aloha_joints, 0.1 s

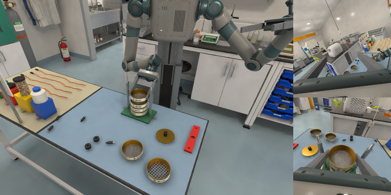R joints -5 13 -45 133 -44 -89 -127, 473 -150 149, 81 -26 -53, -31 -95 0, 104. L joints 15 45 34 120 115 -78 138, 494 361 557, 51 -86 -8, -84 -48 -27, 128. Torso joints 856. Base. Camera 1293 21 712, -81 -12 -57, -16 99 2
[0.261, 0.789, 0.600, 2.094, 2.010, -1.364, 2.408, 1.00, -0.079, 0.233, -0.780, 2.315, -0.773, -1.550, -2.210, 0.81, 0.856, 0.000, 0.000, 0.000]

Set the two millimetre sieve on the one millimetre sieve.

[0.261, 0.789, 0.600, 2.094, 2.010, -1.364, 2.408, 1.00, -0.083, 0.237, -0.779, 2.309, -0.774, -1.542, -2.202, 0.73, 0.856, 0.000, 0.000, 0.000]
